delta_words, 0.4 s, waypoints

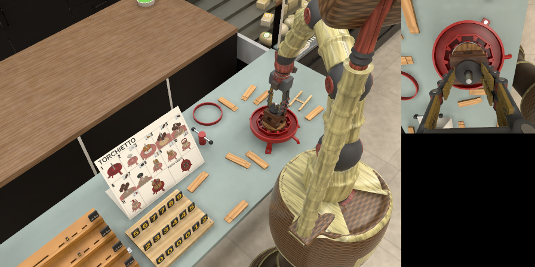R 271 1239 1195, -5 100 -5, 70 0 -72, 55. Base. Camera 1415, -4 76 65, 100 5 0

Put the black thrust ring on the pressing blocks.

R down 2 near 1 tipaway 0 open 12 B501500500
